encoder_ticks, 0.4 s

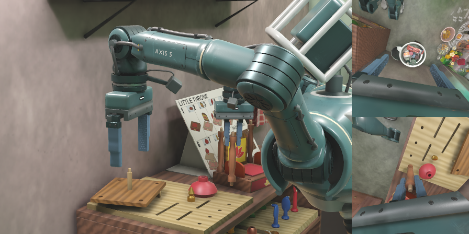R joints 98 72 -79 126 -77 104 -60, 344 -289 980, 1 0 -100, 90 43 1, 23. L joints -1 127 18 103 130 -95 21, 357 381 1113, 0 0 -100, 0 100 0, 110. Torso joints 317. Base. Camera -118 1357 1403, 36 -91 -20, -93 -37 0
3167,2866,1150,3478,1174,3226,1364,23,2033,3490,2253,3217,3522,967,2288,110,317,0,0,2048

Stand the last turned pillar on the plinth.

3151,3030,1179,3414,1145,3269,1135,0,2033,3490,2253,3217,3521,967,2288,110,317,0,0,2048
